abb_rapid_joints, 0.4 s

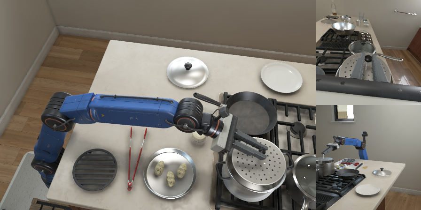R joints 92 20 60 -13 31 -167, 211 -1034 1157, -14 -93 -35, -99 15 0, 21. Camera -250 -787 2017, 56 12 -82, 19 -98 -1
MoveAbsJ [91.7,19.8,59.8,-12.8,31.3,-166.8], vmax, fine, tool0;
g_MoveTo 21.2;

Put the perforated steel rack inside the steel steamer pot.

MoveAbsJ [91.8,19.3,66.2,-13.8,28.2,-165.4], vmax, fine, tool0;
g_MoveTo 0.0;
